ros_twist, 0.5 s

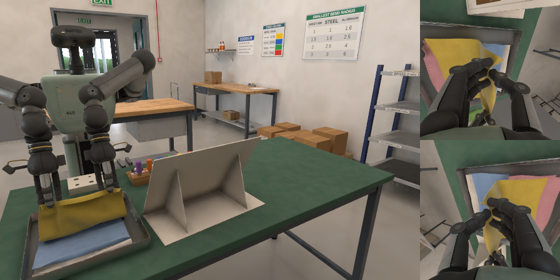R 674 -146 140, 40 2 -91, -91 -3 -40, 0, tips 0 -7 143, 23 4 144, 0 11 147, -23 4 145. L 669 19 143, 41 2 -91, 91 2 41, 0, tips 0 6 143, 23 -4 144, 0 -11 147, -23 -4 144. Base. Camera 1482 -54 537, -84 46 -30, 48 88 0

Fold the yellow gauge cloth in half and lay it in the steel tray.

right_twist: {linear: {x: 0.001, y: 0.003, z: 0.000}, angular: {x: 0.00, y: 0.00, z: 0.00}}
right_gripper: {position: 0.000}
right_thumb: {thumb_x: 0.000, thumb_y: 0.000, thumb_z: 0.000}
right_index: {index_x: 0.000, index_y: 0.000, index_z: 0.000}
right_middle: {middle_x: 0.000, middle_y: 0.000, middle_z: 0.000}
right_ring: {ring_x: 0.000, ring_y: 0.000, ring_z: 0.000}
left_twist: {linear: {x: 0.000, y: 0.000, z: 0.000}, angular: {x: 0.00, y: 0.00, z: 0.00}}
left_gripper: {position: 0.000}
left_thumb: {thumb_x: 0.000, thumb_y: 0.000, thumb_z: 0.000}
left_index: {index_x: 0.000, index_y: 0.000, index_z: 0.000}
left_middle: {middle_x: 0.000, middle_y: 0.000, middle_z: 0.000}
left_ring: {ring_x: 0.000, ring_y: 0.000, ring_z: 0.000}
cmd_vel: {linear: {x: 0.000, y: 0.000}, angular: {z: 0.000}}
